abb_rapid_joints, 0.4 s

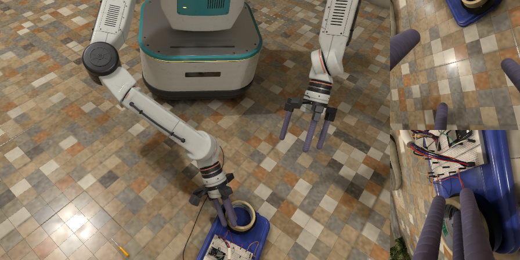R joints 66 19 87 71 21 41 77, 796 41 63, 67 33 -67, 5 -91 -41, 24. L joints 143 12 -5 120 134 -22 -4, 634 262 226, 58 -23 -78, -68 -67 -31, 116. Torso joints 41. Camera 1142 -127 915, -64 8 -77, 7 100 4
T_ROB_R: MoveAbsJ [66.1,18.8,87.1,71.2,21.1,40.9,77.1], vmax, fine, tool0;
T_ROB_R: g_MoveTo 24.2;
T_ROB_L: MoveAbsJ [142.8,12.0,-5.3,120.3,133.7,-21.7,-4.5], vmax, fine, tool0;
T_ROB_L: g_MoveTo 115.6;
Set_torso [40.6];

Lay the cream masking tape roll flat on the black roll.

T_ROB_R: MoveAbsJ [70.4,23.2,86.8,80.5,21.8,46.9,76.8], vmax, fine, tool0;
T_ROB_R: g_MoveTo 49.0;
